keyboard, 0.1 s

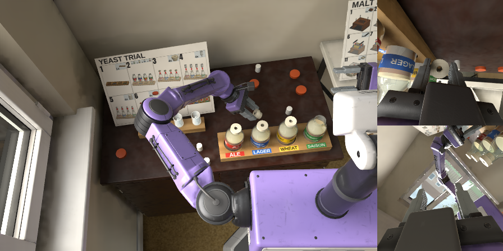R 378 918 621, -100 0 1, 0 82 -57, 57. L 126 1117 632, 62 76 -17, 28 -2 96, 37. Base. Camera 1193, -10 88 47, 99 11 0

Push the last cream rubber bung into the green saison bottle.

L> d18 r10 w3 i3 e5 j3 x37
